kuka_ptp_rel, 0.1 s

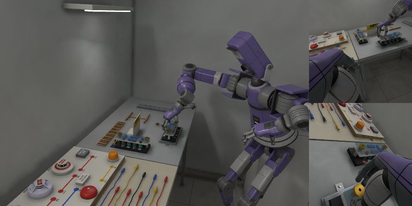R joints 132 59 -117 121 49 -60 79, 517 -207 908, 0 -1 -100, 100 -2 0, 33, tips 15 23 125, 24 71 125, 6 71 126, -10 40 62. L joints 117 96 -75 115 129 -73 -13, 361 297 1062, -27 -32 -91, -76 64 0, 96, tips 15 12 123, 21 -106 124, 4 -106 125, -13 -107 122. Torso joints 399. Base. Camera 1234 985 1582, -42 -84 -35, -90 43 5

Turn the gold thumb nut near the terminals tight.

R: PTP_REL {A1 1.50, A2 0.46, A3 -3.27, A4 -2.62, A5 6.34, A6 7.65, A7 -13.06}
R: GRIP(33.8)
R: SET_ring({ring_x 0.0, ring_y -0.3, ring_z 1.0})
L: PTP_REL {A1 -0.57, A2 0.04, A3 -0.66, A4 -0.01, A5 -0.16, A6 0.62, A7 -0.57}
SET_torso({t1 4.3})
